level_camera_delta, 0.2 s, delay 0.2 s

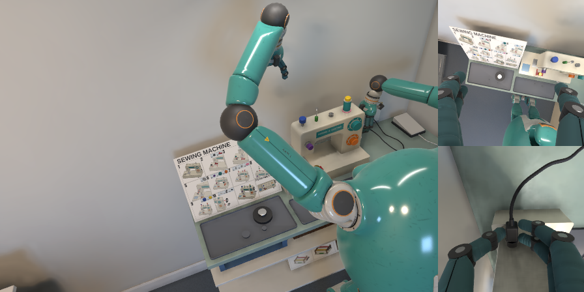R 501 1020 1164, -27 96 -8, 32 1 -95, 17, tips 0 -16 145, 12 19 147, -12 18 146. L 62 536 892, -14 96 24, 90 2 44, 126, tips 0 75 145, 12 -74 147, -12 -74 147. Base. Camera 1136, -11 65 75, 99 17 0

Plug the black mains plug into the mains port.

R516474506500500500512t500492500i500504500m500504500 L500500500 B500500500
